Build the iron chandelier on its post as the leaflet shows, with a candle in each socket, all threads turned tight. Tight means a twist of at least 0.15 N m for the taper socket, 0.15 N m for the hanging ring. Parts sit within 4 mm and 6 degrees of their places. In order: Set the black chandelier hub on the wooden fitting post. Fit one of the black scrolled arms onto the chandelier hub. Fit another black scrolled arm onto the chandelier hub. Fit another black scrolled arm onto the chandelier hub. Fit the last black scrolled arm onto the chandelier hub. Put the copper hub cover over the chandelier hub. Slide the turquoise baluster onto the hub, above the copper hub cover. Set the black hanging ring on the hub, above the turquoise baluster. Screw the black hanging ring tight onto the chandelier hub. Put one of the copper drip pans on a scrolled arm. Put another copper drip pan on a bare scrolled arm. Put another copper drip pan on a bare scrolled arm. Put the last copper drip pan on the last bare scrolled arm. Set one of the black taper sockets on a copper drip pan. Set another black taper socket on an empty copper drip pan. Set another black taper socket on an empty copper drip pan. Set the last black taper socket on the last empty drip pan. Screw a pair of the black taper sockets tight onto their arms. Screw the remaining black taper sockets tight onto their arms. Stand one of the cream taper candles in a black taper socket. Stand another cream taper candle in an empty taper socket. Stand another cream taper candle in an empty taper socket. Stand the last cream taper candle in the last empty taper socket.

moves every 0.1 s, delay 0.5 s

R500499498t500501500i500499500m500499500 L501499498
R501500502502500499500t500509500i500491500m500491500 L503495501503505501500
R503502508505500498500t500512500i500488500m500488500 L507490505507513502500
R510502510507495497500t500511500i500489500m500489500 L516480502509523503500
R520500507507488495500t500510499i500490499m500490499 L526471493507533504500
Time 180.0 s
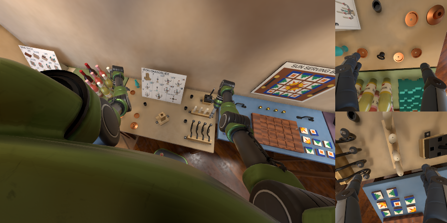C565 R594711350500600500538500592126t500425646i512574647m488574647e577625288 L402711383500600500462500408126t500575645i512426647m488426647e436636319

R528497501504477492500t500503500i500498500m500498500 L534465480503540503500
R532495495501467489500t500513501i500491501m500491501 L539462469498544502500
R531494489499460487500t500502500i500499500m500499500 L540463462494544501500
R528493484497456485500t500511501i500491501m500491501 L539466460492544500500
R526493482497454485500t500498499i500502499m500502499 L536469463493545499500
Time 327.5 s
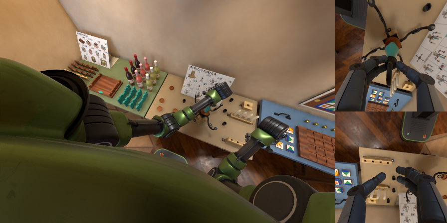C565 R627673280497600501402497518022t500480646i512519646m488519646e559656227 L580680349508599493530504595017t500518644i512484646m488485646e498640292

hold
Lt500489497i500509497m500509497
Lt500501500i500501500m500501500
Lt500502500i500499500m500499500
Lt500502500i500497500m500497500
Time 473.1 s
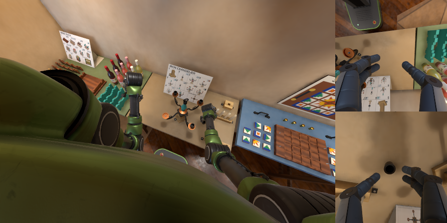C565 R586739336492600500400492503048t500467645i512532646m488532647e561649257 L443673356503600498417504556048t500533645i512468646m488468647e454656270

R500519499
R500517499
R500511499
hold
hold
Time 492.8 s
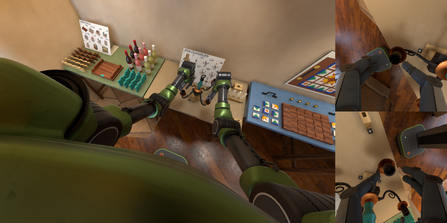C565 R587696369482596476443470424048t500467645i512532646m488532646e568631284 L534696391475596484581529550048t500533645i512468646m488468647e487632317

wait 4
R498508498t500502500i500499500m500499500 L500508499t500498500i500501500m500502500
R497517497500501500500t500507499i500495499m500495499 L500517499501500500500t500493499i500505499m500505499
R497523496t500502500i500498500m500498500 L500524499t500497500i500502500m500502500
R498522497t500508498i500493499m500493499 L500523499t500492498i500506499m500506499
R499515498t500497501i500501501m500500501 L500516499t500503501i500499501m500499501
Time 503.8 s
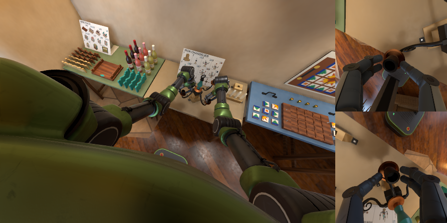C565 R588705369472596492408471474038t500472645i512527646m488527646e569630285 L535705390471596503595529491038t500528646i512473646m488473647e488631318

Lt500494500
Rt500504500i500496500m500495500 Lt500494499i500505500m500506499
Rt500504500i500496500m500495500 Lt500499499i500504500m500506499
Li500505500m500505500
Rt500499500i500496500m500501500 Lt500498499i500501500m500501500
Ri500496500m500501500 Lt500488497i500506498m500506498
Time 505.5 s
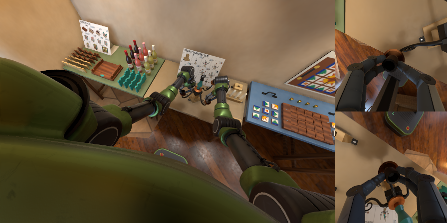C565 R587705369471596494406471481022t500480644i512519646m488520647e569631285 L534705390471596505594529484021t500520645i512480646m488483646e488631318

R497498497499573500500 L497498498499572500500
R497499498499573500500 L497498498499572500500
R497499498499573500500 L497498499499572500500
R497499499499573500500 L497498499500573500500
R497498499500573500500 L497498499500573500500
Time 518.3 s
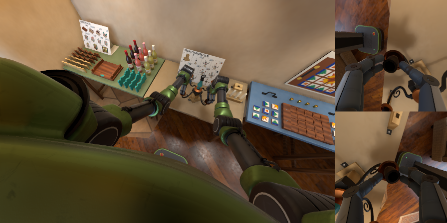C565 R587706370500596471500471404036t500473645i512526646m488527646e569629286 L534706391489596473534529589034t500527645i512475647m488475646e488630318

R496498498501437500500 L496499499500437500500
R496498498501428500500 L496498499500428501500
R496499497501425500500 L496498498500425501500
R497499497500423501500 L497498498501423501500
R497499496500423501500 L497499497501423501500
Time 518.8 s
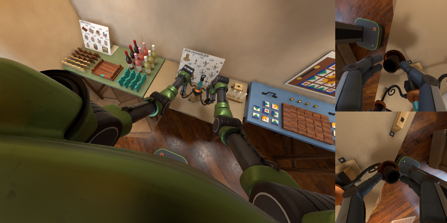C565 R587706370508595471526470408038t500472646i512527646m488527646e569629286 L534706391497596471509529595037t500528646i512473647m488473646e488630318

R498499496500423501500 L497499497500423501500
R498499496500423501500 L498499496500423501500
R499499496499423501500 L498499496500423501500
R500499496499423501500 L499499496500423501500
R501499496499424501500 L500499496500424501500
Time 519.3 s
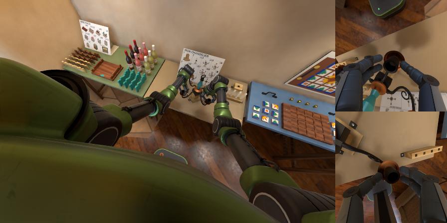C565 R586706369529595493592470476038t500472646i512527646m488527646e569630285 L534706391524595483422530555037t500528646i512473647m488473646e488630318

R501499495499424500500 L500499496499424500500
R501499496499423500500 L501499497499423500500
R501499496499423500500 L501499497499423500500
R502499497499423500500 L501498497499423500500
R502499498499423500500 L501499497499423500500
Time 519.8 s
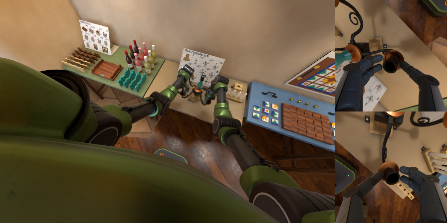C565 R587706369520595522564470571038t500472646i512527646m488527646e569630285 L534706390526595514415530456037t500528646i512473647m488473646e488630318

R502499499499423500500 L501499498499423500500
R502498499500423499500 L501499499499423500500
R502498500500423499500 L501498499500423500500
R502499500500424499500 L501499499500425499500
R501499500500433499500 L501499499500433499500
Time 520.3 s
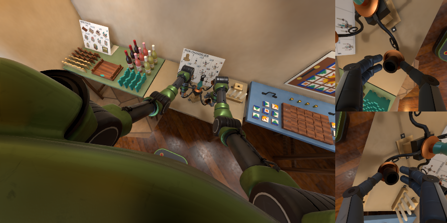C565 R587706369489595528467470589038t500472646i512527646m488527646e569630285 L534706391501595530499530405037t500528646i512473647m488473646e488630319

R501499500500444499500 L501499499500444499500
R501499500501464499500 L501499499500463499500
R500499499501481499500
L500499499
hold
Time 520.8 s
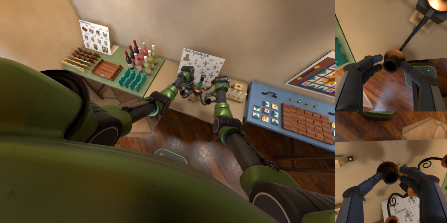C565 R587706369470595504406470514038t500472646i512527646m488527646e569630286 L534706391474596515583530453037t500528646i512473647m488473646e488630319

hold
hold
Rt500505500i500495500m500496500 Lt500494500i500506500m500505500
hold
Rt500505500m500496500
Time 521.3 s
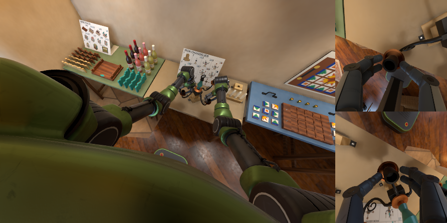C565 R587706369471596495406471483038t500472646i512527646m488527646e569630285 L535706391472596506594529482037t500528646i512473647m488473646e488630318

Rt500502500i500495500m500496500 Lt500494500i500506500m500505500
Rt500499500i500496500m500496500 Lt500500499i500506500m500505500
Rt500499500i500495500m500496500 Li500506500
Ri500500501m500496500 Lt500490496i500507497m500506498
Ri500501500m500496500 Lt500480493i500512495m500512496
Rm500496500 Lt500473488i500517492m500517493
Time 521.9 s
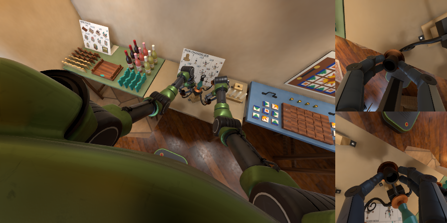C565 R587706369471596495406471484029t500476646i512522646m488523646e569630285 L535706391472596506594529482027t500523646i512479647m488478646e488630318

Rm500496500 Lt500475489
Rt500504499i500496499m500498499 Li500518492m500517493
Rt500511497i500491498m500494498 Lt500477490
Rt500512496i500490497m500492497 Li500518493
Rt500512496i500490497m500491497
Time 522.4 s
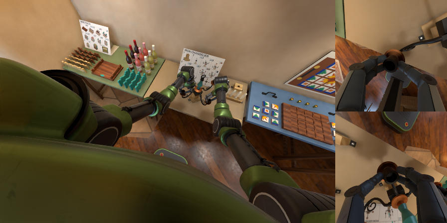C565 R587706369471596495406471484027t500475646i512520647m488518646e569630285 L535706391472596506594529482022t500521645i512482647m488481646e488630318

R500498498500507500500t500514495i500489496m500489496 L499498498500507500500
R499498497500521500500t500516494i500487495m500488495 L498498497500521500500
R499498497500538500500 L498498497501538500500
R499498496500555500500i500487495m500487495 L497498496501555500500
R499498496500565500500 L497498496500565500500
R499498496500571500500 L496498496500571500500
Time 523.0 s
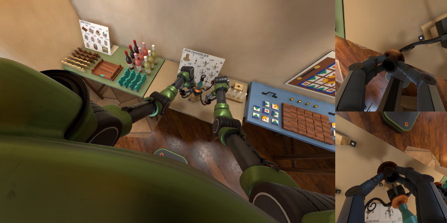C565 R587706369471596496405471485022t500478645i512518646m488516646e569630285 L534706390472596506594529480021t500520644i512482646m488481646e488630318

R498498496499573500500t500518494i500485495m500486495 L496498496500573501500
R498498497499574500500t500520492i500483494m500484494 L496498497500574500500
R498498497499574500500t500522491i500481493m500482493 L496498498499574501500
R497498497500574500500 L496498499499574501500
R497498498500574500500 L497498499499574501500
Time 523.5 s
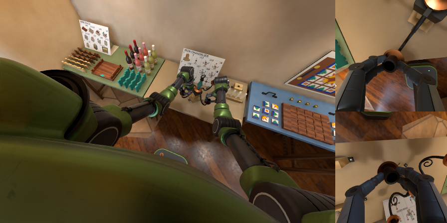C565 R587706369475595517420470552022t500478645i512518646m488516646e569630285 L534706390483596524556529423021t500520644i512482646m488481646e487631318

R497498498500574500500 L497498499500574500500
R497499498500569501500 L498498499500569500500
R498499499500560501500 L498498499500560500500
R498499498500544501500t500520492i500484494m500485494 L499498499500544501500
R499498498500526501500t500516495i500488496m500488496 L499498498500526501500
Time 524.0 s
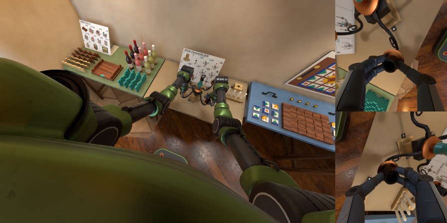C565 R587706369502595530505470595021t500478645i512517646m488515646e569630285 L533706391512596527461529413021t500520644i512482646m488481646e488630319

hold
Ri500487495m500488495
Lt500478491i500519492m500518493
hold
hold
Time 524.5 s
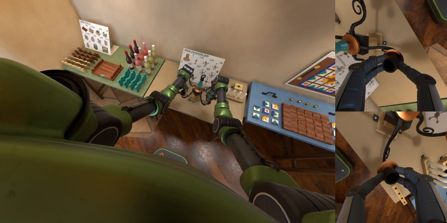C565 R587706368521596519570471565021t500478645i512517646m488516646e569630285 L533706391527596510411529464021t500520644i512482646m488481646e488630319

hold
hold
R500498497 L499497498
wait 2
Rt500518493i500485494m500486494
Rt500520492i500483493m500484494
Rt500523490i500481492m500483492
R499497497500502499500 L499497498500502499500
R499497497500510499500t500522491m500483493 L499497498500510499500
R499497498500521499500 L499497498500521499500
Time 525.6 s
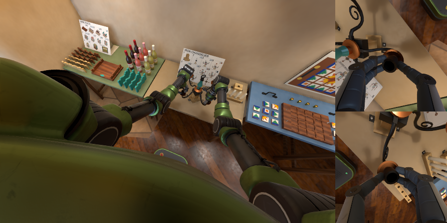C565 R587706368522596519572471563021t500478645i512517646m488515646e569630285 L533706390527596509410528467021t500520644i512482646m488481646e488630318

R500498499500534500500 L500497499501534500500
R500498499500544500500 L500497499501543500500
R500498499501550500500 L500497499501549500500
R500498499501552500500 L500497500500552500500
R500498499501553500500 L500498500500553500500
R500497500500552500500 L500497499501552500500
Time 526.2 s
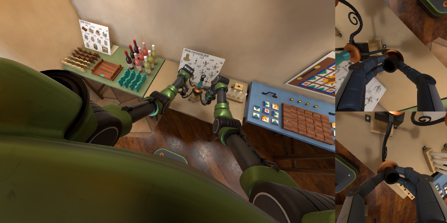C565 R587706368525596514583471548021t500479644i512517646m488515646e569630285 L533706390529596503406529485021t500520644i512482646m488481646e488630318

R501497500501547500500 L501497499501547499500
R501497500501539500500 L502498498501539499500
R501498500501526499500 L502498498501526499500
Ri500479491m500487495 Lt500478492i500514494m500520491
hold
